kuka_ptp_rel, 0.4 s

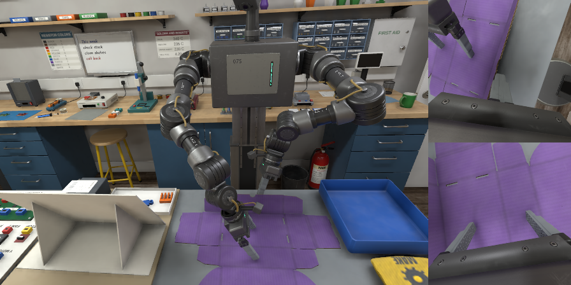R joints 73 7 -101 50 -49 15 46, 614 -19 18, 0 47 -88, 100 0 0, 109. L joints 81 13 -113 115 -52 -39 94, 437 19 68, 31 -31 -90, -95 -8 -30, 0. Torso joints 890. Base. Camera 1164 -74 673, -88 -9 -47, -7 100 -5

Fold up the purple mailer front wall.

R: PTP_REL {A1 0.02, A2 0.23, A3 0.15, A4 0.56, A5 -0.01, A6 -0.33, A7 0.15}
R: GRIP(110.0)
L: PTP_REL {A1 0.29, A2 1.24, A3 1.18, A4 -10.18, A5 3.95, A6 11.42, A7 -9.26}
